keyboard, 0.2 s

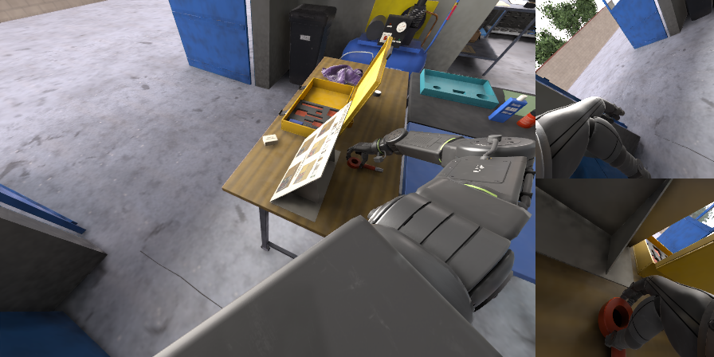R 386 595 533, 0 100 0, -60 0 80, 47, tips 12 6 105, 21 65 105, 5 67 105, -8 34 48, -18 33 44. L -522 192 -11, 0 100 0, 52 0 -85, 81, tips 13 10 103, 18 -89 104, 3 -89 105, -11 -90 102, -24 -88 86. Base. Head -31 54. Camera 1414, 0 81 59, 100 0 0

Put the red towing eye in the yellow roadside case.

R> a5 r14 w1 x15 thumb 0 3 0 middle 0 -1 0
